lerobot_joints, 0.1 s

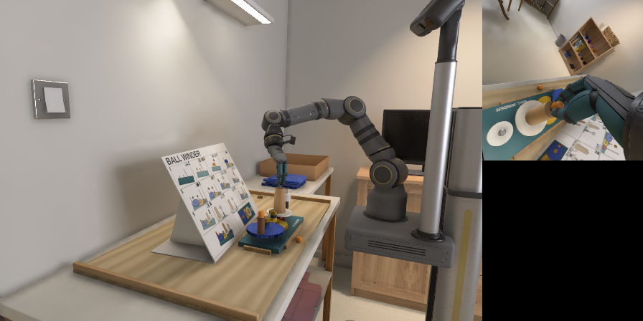R joints 22 30 62 89 12 72 -89, 378 261 170, 0 1 -100, -51 86 0, 10, tips 13 28 104, 19 51 105, 5 50 105. Torso joints 439. Base. Camera 68 1223 391, 42 -90 -15, -91 -42 1
{"j1.pos": 21.5, "j2.pos": 30.0, "j3.pos": 61.5, "j4.pos": 89.2, "j5.pos": 11.5, "j6.pos": 72.0, "j7.pos": -88.6, "grip.pos": 12, "thumb_x.pos": 12.5, "thumb_y.pos": 28.3, "thumb_z.pos": 104.4, "index_x.pos": 19.1, "index_y.pos": 51.4, "index_z.pos": 104.9, "middle_x.pos": 4.7, "middle_y.pos": 49.7, "middle_z.pos": 105.1, "t1.pos": 439.4, "forward.pos": 0.0, "left.pos": 0.0, "turn_left.pos": 0.0}

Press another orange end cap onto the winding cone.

{"j1.pos": 21.3, "j2.pos": 30.2, "j3.pos": 61.4, "j4.pos": 89.5, "j5.pos": 11.4, "j6.pos": 71.6, "j7.pos": -88.6, "grip.pos": 0, "thumb_x.pos": 14.6, "thumb_y.pos": 43.4, "thumb_z.pos": 99.3, "index_x.pos": 18.5, "index_y.pos": 42.6, "index_z.pos": 102.2, "middle_x.pos": 4.6, "middle_y.pos": 43.7, "middle_z.pos": 102.6, "t1.pos": 439.4, "forward.pos": 0.0, "left.pos": 0.0, "turn_left.pos": 0.0}
